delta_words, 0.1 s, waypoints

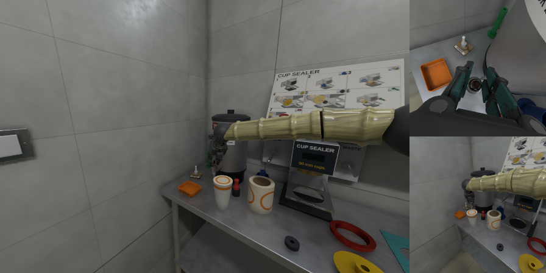R 50 296 719, -13 79 60, 98 0 21, 29. Base. Camera 477, 0 22 98, 100 0 0

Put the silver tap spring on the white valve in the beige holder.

R right 0 tipaway 0 close 18 B501500500
